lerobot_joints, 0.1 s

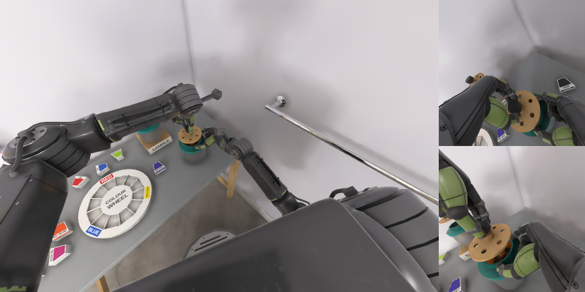R joints 5 15 -15 112 22 -47 62, 512 -87 101, 33 76 -56, 93 -38 4, 40, tips 23 9 124, 19 85 126, 7 44 71, -10 41 63, -21 40 57. L joints 84 5 -87 86 47 -93 91, 529 -53 183, 0 1 -100, -98 -20 0, 24, tips 14 -24 124, 24 -62 126, 6 -63 125, -9 -40 59, -21 -39 54. Torso joints 446. Base. Camera 89 -27 608, 57 -21 -79, -34 -94 0
{"right_j1.pos": 5.2, "right_j2.pos": 15.4, "right_j3.pos": -15.5, "right_j4.pos": 112.0, "right_j5.pos": 21.8, "right_j6.pos": -47.2, "right_j7.pos": 61.9, "right_grip.pos": 42, "right_thumb_x.pos": 22.9, "right_thumb_y.pos": 8.7, "right_thumb_z.pos": 124.4, "right_index_x.pos": 19.2, "right_index_y.pos": 84.6, "right_index_z.pos": 126.0, "right_middle_x.pos": 6.6, "right_middle_y.pos": 43.8, "right_middle_z.pos": 70.5, "right_ring_x.pos": -9.9, "right_ring_y.pos": 40.9, "right_ring_z.pos": 62.7, "right_little_x.pos": -21.1, "right_little_y.pos": 39.8, "right_little_z.pos": 56.7, "left_j1.pos": 83.8, "left_j2.pos": 4.9, "left_j3.pos": -87.3, "left_j4.pos": 85.6, "left_j5.pos": 46.7, "left_j6.pos": -92.9, "left_j7.pos": 90.6, "left_grip.pos": 25, "left_thumb_x.pos": 14.2, "left_thumb_y.pos": -23.9, "left_thumb_z.pos": 124.3, "left_index_x.pos": 24.3, "left_index_y.pos": -62.5, "left_index_z.pos": 125.8, "left_middle_x.pos": 6.2, "left_middle_y.pos": -63.2, "left_middle_z.pos": 125.0, "left_ring_x.pos": -9.4, "left_ring_y.pos": -40.2, "left_ring_z.pos": 59.5, "left_little_x.pos": -20.9, "left_little_y.pos": -39.4, "left_little_z.pos": 53.6, "t1.pos": 446.5, "forward.pos": 0.0, "left.pos": 0.0, "turn_left.pos": 0.0}

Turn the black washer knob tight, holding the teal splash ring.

{"right_j1.pos": 5.2, "right_j2.pos": 15.1, "right_j3.pos": -16.0, "right_j4.pos": 110.4, "right_j5.pos": 21.4, "right_j6.pos": -47.7, "right_j7.pos": 61.7, "right_grip.pos": 40, "right_thumb_x.pos": 14.9, "right_thumb_y.pos": 10.0, "right_thumb_z.pos": 124.4, "right_index_x.pos": 15.2, "right_index_y.pos": 84.5, "right_index_z.pos": 126.0, "right_middle_x.pos": 6.6, "right_middle_y.pos": 43.8, "right_middle_z.pos": 70.7, "right_ring_x.pos": -10.0, "right_ring_y.pos": 41.0, "right_ring_z.pos": 63.6, "right_little_x.pos": -21.1, "right_little_y.pos": 39.8, "right_little_z.pos": 57.7, "left_j1.pos": 83.9, "left_j2.pos": 13.7, "left_j3.pos": -87.6, "left_j4.pos": 91.2, "left_j5.pos": 51.3, "left_j6.pos": -73.4, "left_j7.pos": 64.8, "left_grip.pos": 9, "left_thumb_x.pos": 15.2, "left_thumb_y.pos": -38.0, "left_thumb_z.pos": 121.3, "left_index_x.pos": 22.9, "left_index_y.pos": -54.3, "left_index_z.pos": 123.3, "left_middle_x.pos": 6.0, "left_middle_y.pos": -58.9, "left_middle_z.pos": 123.4, "left_ring_x.pos": -10.4, "left_ring_y.pos": -41.2, "left_ring_z.pos": 56.5, "left_little_x.pos": -20.9, "left_little_y.pos": -40.4, "left_little_z.pos": 51.6, "t1.pos": 446.9, "forward.pos": 0.0, "left.pos": 0.0, "turn_left.pos": 0.0}
